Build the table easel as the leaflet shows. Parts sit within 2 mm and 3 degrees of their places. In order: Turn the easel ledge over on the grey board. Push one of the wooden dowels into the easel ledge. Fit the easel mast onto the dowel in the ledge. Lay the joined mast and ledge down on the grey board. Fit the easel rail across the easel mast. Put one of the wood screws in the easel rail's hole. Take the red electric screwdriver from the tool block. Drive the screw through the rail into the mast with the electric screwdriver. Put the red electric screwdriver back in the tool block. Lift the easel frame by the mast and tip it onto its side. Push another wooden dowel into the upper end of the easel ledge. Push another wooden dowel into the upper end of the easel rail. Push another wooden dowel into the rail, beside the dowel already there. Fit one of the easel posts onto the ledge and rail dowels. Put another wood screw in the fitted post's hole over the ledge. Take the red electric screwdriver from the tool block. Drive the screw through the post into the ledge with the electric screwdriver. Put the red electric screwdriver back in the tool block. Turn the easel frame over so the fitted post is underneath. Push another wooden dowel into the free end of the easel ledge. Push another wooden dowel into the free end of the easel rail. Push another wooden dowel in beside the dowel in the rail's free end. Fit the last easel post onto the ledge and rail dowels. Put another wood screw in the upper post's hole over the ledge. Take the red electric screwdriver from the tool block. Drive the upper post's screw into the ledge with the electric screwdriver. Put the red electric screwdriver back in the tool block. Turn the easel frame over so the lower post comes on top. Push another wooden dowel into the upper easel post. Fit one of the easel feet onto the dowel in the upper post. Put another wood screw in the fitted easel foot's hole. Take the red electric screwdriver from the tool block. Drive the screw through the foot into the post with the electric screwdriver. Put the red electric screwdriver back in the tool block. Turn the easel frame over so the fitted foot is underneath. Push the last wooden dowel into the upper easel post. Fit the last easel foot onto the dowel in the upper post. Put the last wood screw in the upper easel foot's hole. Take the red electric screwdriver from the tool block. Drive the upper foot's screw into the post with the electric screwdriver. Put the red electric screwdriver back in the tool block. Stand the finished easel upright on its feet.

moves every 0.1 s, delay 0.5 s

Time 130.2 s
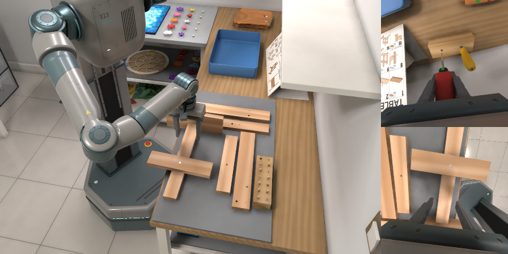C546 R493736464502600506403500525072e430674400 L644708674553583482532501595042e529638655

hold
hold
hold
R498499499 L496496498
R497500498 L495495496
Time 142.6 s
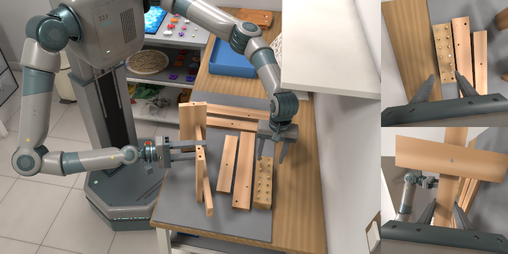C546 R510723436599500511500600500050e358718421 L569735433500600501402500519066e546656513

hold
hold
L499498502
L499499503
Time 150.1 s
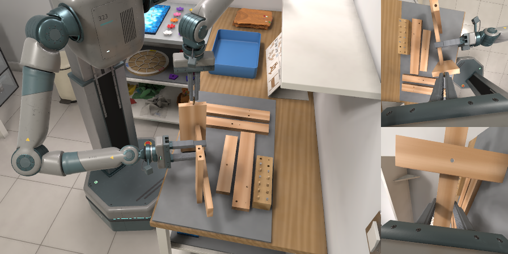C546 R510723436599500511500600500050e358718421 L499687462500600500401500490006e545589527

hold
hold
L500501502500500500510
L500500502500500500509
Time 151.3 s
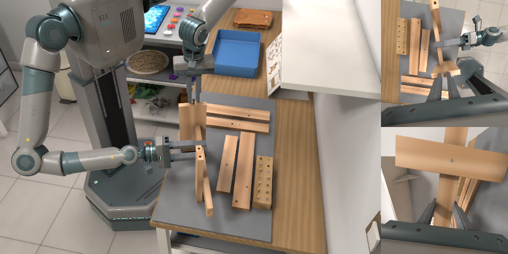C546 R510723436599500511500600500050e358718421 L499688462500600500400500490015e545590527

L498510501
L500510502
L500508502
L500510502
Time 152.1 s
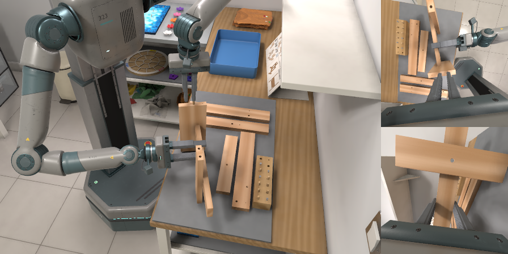C546 R510723436599500511500600500050e358718422 L496687462500600500401500490015e543588524

L498516502
L498517502
hold
hold
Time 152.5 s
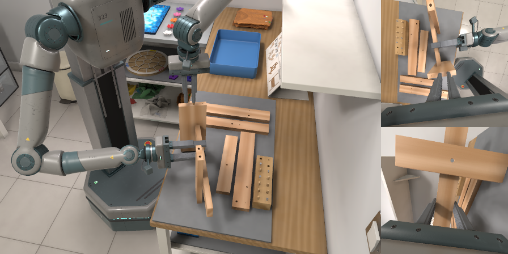C546 R510723436599500511500600500050e358718421 L496689462501600500401501490015e543589524

hold
hold
hold
L499497502500500501500
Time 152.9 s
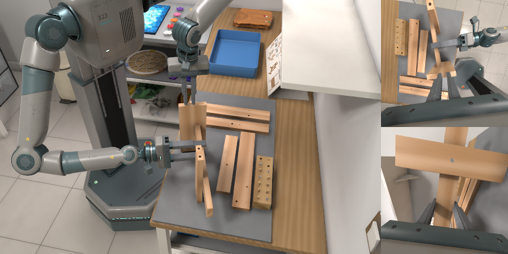C546 R510723436599500511500600500050e358718422 L495690462502600499401502490015e543589523

L502484500501500500500
L515484491503503498500
L530493482507505497500e495505489
L541511475508506496500
L546523472508506497500
L547529471505506498500
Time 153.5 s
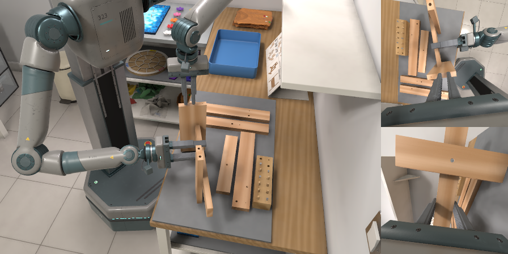C546 R510723436599500511500600500050e358718421 L495690462502600500401502490015e542588523

L548531472503506499500
L548533474502505499500
L548533474501505499500
L548534474500505499500
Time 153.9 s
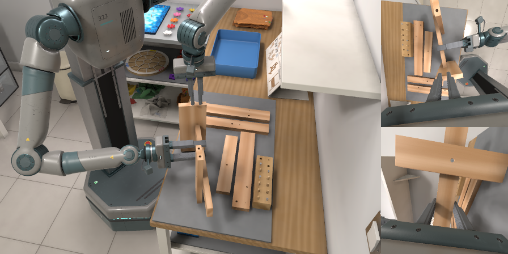C546 R510723436599500511500600500050e358718421 L505689455506600507400506496015e541592518

L549534475499506500500
L549534476498506501500e500537487
L550534476496506502500
L549534477495506502500
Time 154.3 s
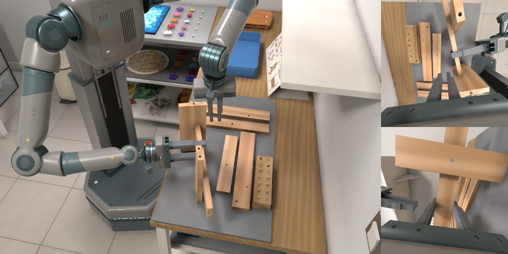C546 R510723436599500511500600500050e358718421 L522700445507599512400507502015e543605512

L549535478494506503500
L545537481493506503500
L539537484492506504500
L526536490493505503500
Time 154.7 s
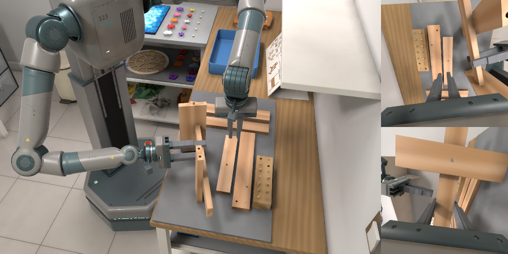C546 R510723436599500511500600500050e358718421 L539712437506599512401505509015e543617508

L514531494
L504521498497502500500
hold
hold
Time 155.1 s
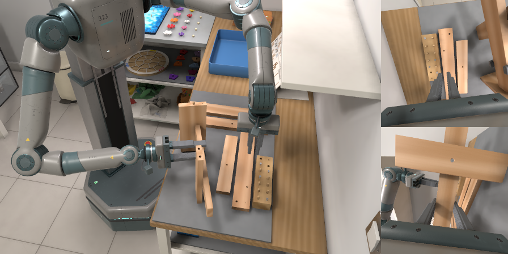C546 R510723436599500511500600500050e358718421 L555724429502600506401501516015e543632506

hold
hold
hold
L500499501
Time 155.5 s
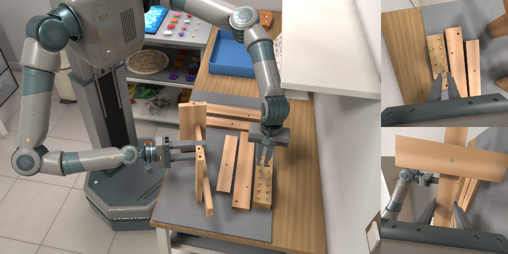C546 R510723436599500511500600500050e358718421 L560734427500600501402500520015e543639506

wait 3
L499508501
L499516501500499500500
L499521501
L500518501
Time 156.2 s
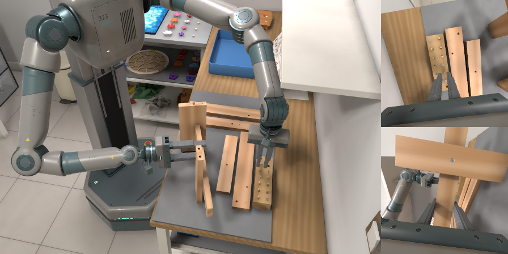C546 R510723436599500511500600500050e358718421 L560735427500600500402500520015e543639506

L500510502499500500500
hold
hold
hold
hold
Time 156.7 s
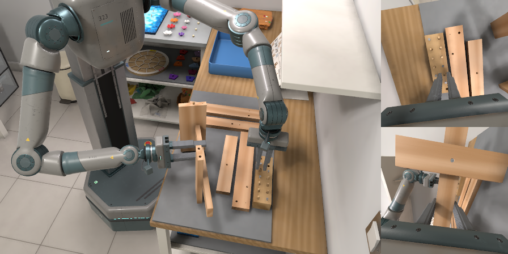C546 R510723436599500511500600500050e358718421 L560740426500600500402500519015e541644505

L499499501500500500485
hold
hold
hold
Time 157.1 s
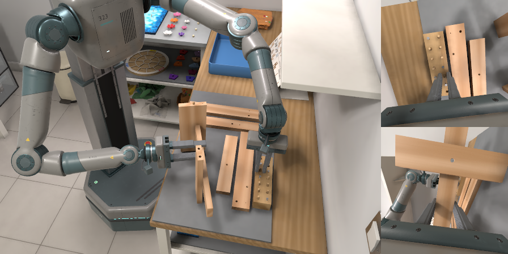C546 R510723436599500511500600500050e358718421 L560742427500600500402500519015e542644505

L500491502
L500476502
L494459500500499500500
L483449498501497500500
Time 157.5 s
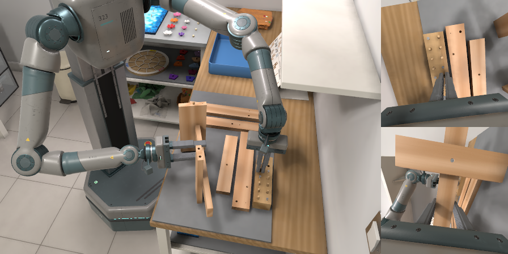C546 R510723436599500511500600500050e358718421 L560742427500600500402500519006e542644505

L469446494503495501500
L459449491504494501500e487467487
L452453489504494501500e482467483
L449455488503494500500e481470482
L449456489502493500500e481472483
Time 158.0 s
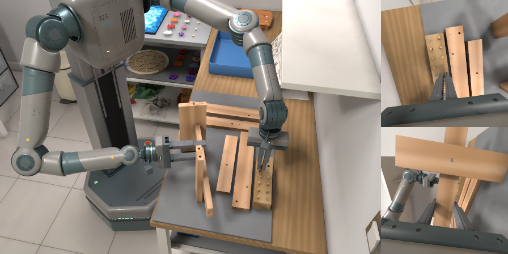C546 R510723436599500511500600500050e358718421 L559733426500600500402500519006e543637506

L449456488501493500500e480473484
L450455489501493501500
L451453488500493501500
L452452489500493500500
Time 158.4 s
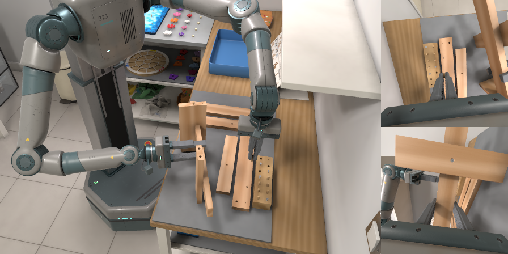C546 R510723436599500511500600500050e358718421 L546716423500600503401499512006e539624502

L454451489499493500500
L455451489498493500500
L458453488497493500500
L463464490497494500500
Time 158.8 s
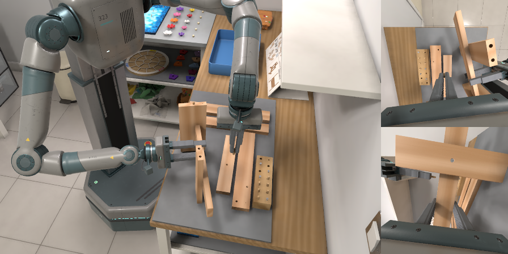C546 R510723436599500511500600500050e358718421 L528701418499600505400499503006e533614497

L473483493497496500500
L484498497498497500500
L493503499
hold
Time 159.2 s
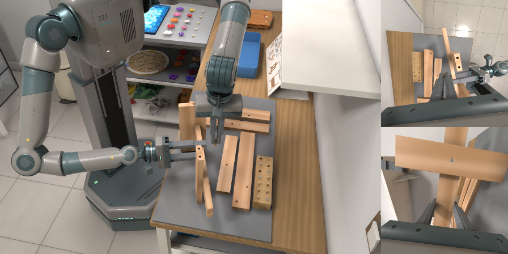C546 R510723436599500511500600500050e358718421 L512685413499600503400500495006e525603494

L499499501499500500500
hold
hold
L500499502
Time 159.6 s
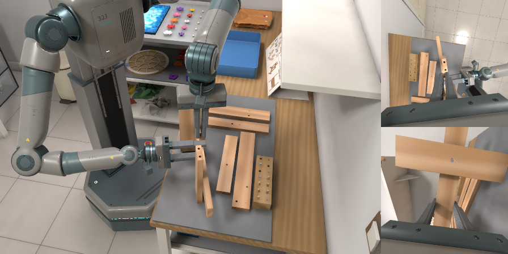C546 R510723436599500511500600500050e358718421 L503679410500600500401500490006e522601493

hold
hold
hold
hold
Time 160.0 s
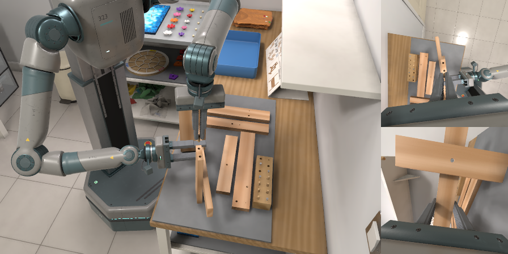C546 R510723436599500511500600500050e358718421 L503679410500600500401500489006e522600493

L501499502
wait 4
L500507501
L500515501
L500519501
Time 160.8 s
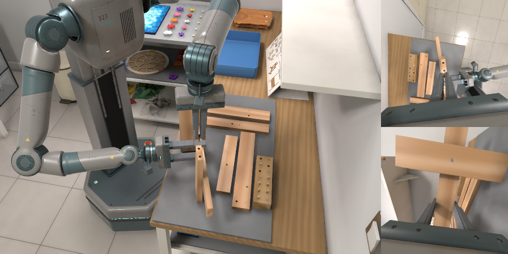C546 R510723436599500511500600500050e358718421 L503679410500600500401500489006e522600493

L500516501
L500512501
L500509502
L500507502
L500506502
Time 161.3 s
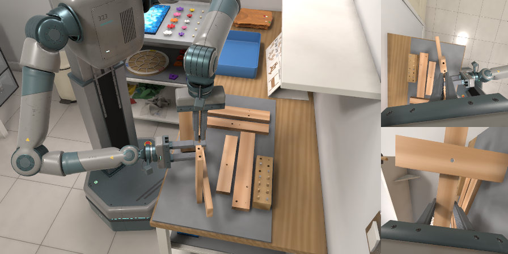C546 R510723436599500511500600500050e358718421 L503682410500600500401500489006e523603492

L500507502
L500507502
hold
hold
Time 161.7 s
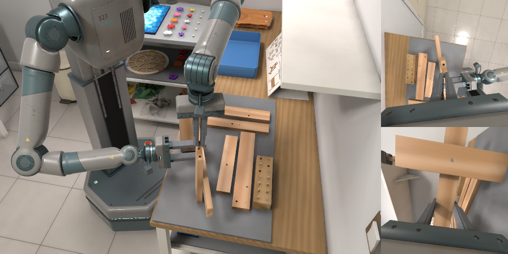C546 R510723436599500511500600500050e358718421 L503687409500600500401500489006e523605492

hold
L501503502
hold
L501501502500500500510
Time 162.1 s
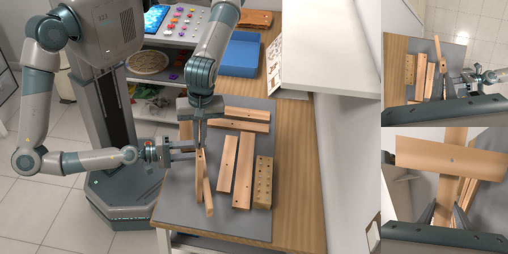C546 R510723436599500511500600500050e358718421 L503689409500600499401500489006e523606492

L500501502500500499509
L500499502
hold
L499495502500500500500
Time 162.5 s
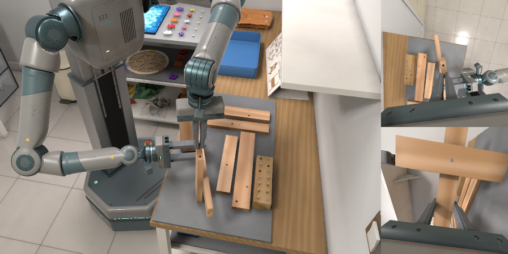C546 R510723436599500511500600500050e358718421 L503689409500600499401500489006e523606492

L500488502
L499481501
L494482501
L488489500
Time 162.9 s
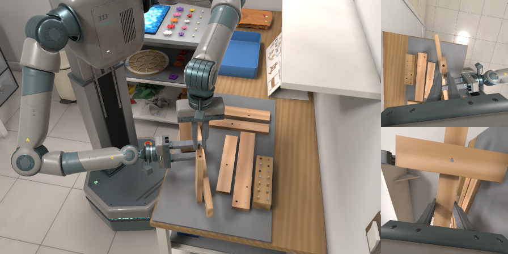C546 R510723436599500511500600500050e358718421 L504690410500600500401500489015e523606491

L488500501
L493507501
L498509502
L500509502e498504497
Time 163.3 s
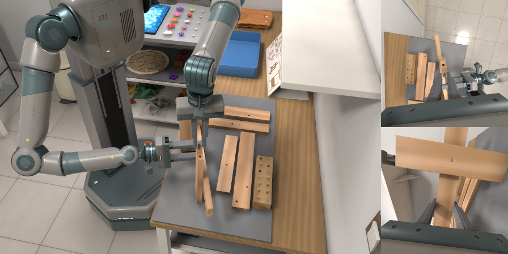C546 R510723436599500511500600500050e358718421 L503686410500600500401500489015e522604492

L500508502
L500510502
L500512502
L500513502
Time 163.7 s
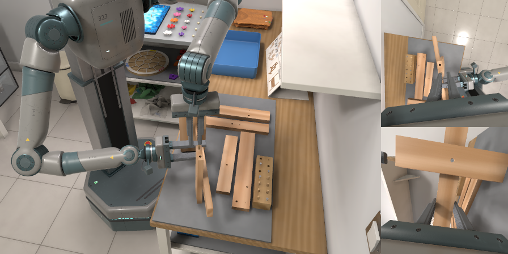C546 R510723436599500511500600500050e358718421 L500686409500600500401500489015e521604491

L500515502
L499516502
L499517502
L498518502
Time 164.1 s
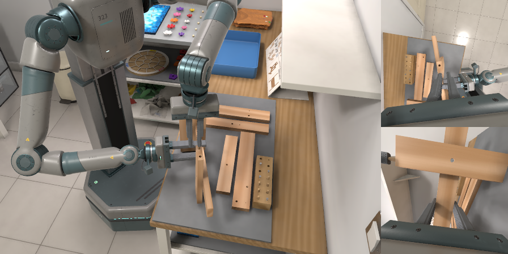C546 R510723436599500511500600500050e358718421 L500687409501600500401501489015e521604490

hold
hold
hold
hold
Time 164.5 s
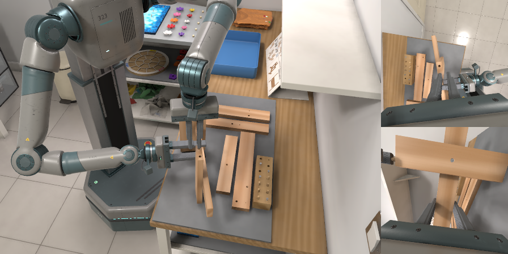C546 R510723436599500511500600500050e358718422 L500689409501600499401501489015e521605490

hold
hold
hold
hold
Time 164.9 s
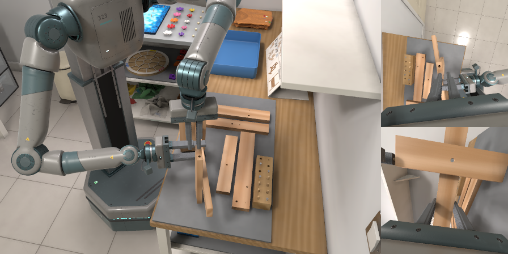C546 R510723436599500511500600500050e358718422 L500690409502600499401501489015e520605490

L500498503
L500483503500500501500
L500478502500500501500
L499478502500500501500
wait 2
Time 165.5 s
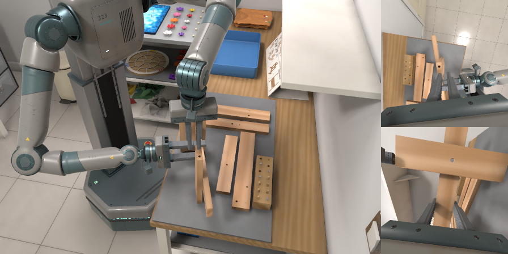C546 R510723436599500511500600500050e358718422 L500690409502600500401501489015e520605490

hold
hold
hold
R502499503 B500500498
